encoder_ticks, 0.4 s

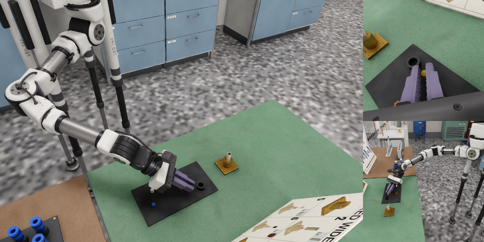R joints 69 79 -97 92 -81 31 -25, 885 -97 834, 66 48 -57, 59 -80 1, 10. Torso joints 604. Camera 1162 -434 1496, -51 54 -68, 71 70 3
2837,2945,945,3094,1121,2398,1763,10,604

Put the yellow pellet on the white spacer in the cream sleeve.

2789,3013,929,3206,743,2391,2298,0,605
